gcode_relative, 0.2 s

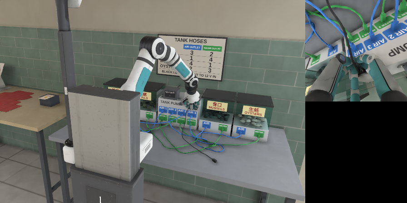R 668 -202 176, 48 0 -87, 87 13 48, 12, tips 0 -11 145, 13 -4 145, 14 10 146, -11 7 145, -13 -5 145. Base. Camera -838 -469 751, 88 32 -34, 35 -94 2

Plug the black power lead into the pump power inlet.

G91 G1 X3.1 Y0.3 Z0.5 A0.0 B-0.2 C0.0 S0.0
M100 (base) -0.3 0.0 0.0
